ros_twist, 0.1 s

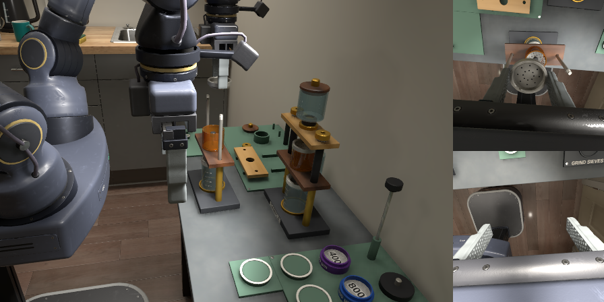R 303 -321 272, 0 0 -100, 0 -100 0, 110. L 437 21 284, 0 0 -100, -1 -100 0, 53. Base. Camera 276 -710 503, 22 86 -47, 97 -22 4

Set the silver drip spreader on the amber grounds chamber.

right_twist: {linear: {x: 0.000, y: 0.000, z: 0.000}, angular: {x: 0.00, y: 0.00, z: 0.00}}
right_gripper: {position: 0.110}
left_twist: {linear: {x: -0.036, y: -0.045, z: -0.038}, angular: {x: 0.00, y: 0.00, z: 0.00}}
left_gripper: {position: 0.047}
cmd_vel: {linear: {x: 0.000, y: 0.000}, angular: {z: 0.00}}
